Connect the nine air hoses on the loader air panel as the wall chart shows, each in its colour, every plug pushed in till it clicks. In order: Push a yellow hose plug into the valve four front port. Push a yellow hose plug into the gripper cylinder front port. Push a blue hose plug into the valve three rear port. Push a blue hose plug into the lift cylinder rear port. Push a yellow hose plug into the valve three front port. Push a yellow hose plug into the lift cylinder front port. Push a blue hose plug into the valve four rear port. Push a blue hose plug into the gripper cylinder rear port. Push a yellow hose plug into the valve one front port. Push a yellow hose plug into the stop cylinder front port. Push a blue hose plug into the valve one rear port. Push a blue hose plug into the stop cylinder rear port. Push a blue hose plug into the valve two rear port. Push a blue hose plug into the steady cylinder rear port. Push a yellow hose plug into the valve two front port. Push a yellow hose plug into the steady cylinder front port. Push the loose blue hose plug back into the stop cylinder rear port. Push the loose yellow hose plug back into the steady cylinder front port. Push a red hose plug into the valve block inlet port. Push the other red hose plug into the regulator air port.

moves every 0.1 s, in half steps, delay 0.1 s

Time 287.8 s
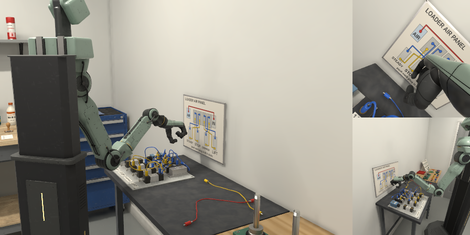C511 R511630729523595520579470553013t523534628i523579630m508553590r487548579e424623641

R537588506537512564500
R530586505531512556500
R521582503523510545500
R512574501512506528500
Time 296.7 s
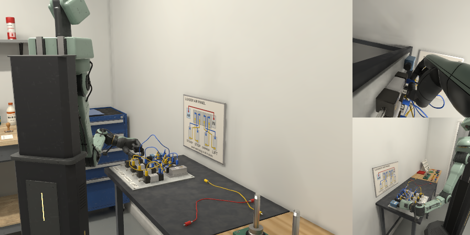C511 R452649728567547443567494574000t521545628i524570631m508554576r487552568e395624651

hold
hold
hold
hold
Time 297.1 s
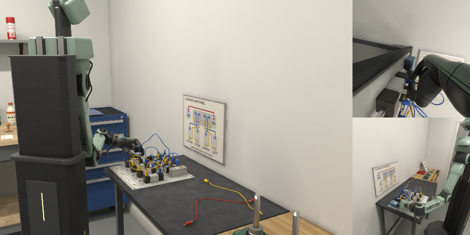C511 R452649728567547443567494574000t521545628i524570631m508554576r487552568e395624651

hold
hold
hold
hold
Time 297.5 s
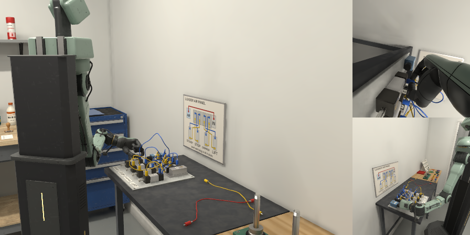C511 R452649728567547443567494574000t521545628i524570631m508554576r487552568e395624651

hold
hold
hold
hold
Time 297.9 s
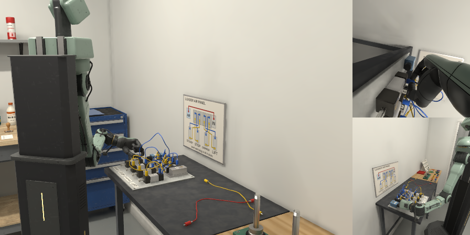C511 R452649728567547443567494574000t521545628i524570631m508554576r487552568e395624651

hold
hold
hold
hold
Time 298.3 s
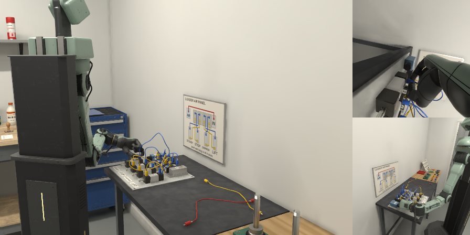C511 R452649728567547443567494574000t521545628i524570631m508554576r487552568e395624651

hold
hold
hold
hold
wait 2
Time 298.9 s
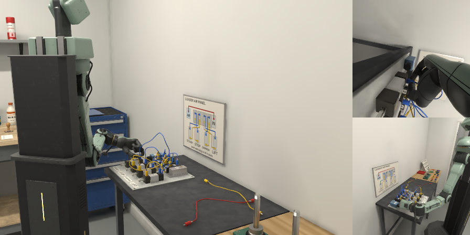C511 R452649728567547443567494574000t521545628i524570631m508554576r487552568e395624651

hold
hold
hold
hold
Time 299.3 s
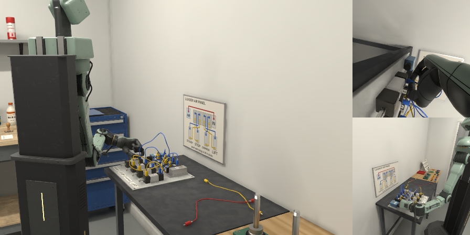C511 R452649728567547443567494574000t521545628i524570631m508554576r487552568e395624651

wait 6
Rt502513493i503486492
Rt501504498i501495498
Rt500499500i499500500
Ri499501500
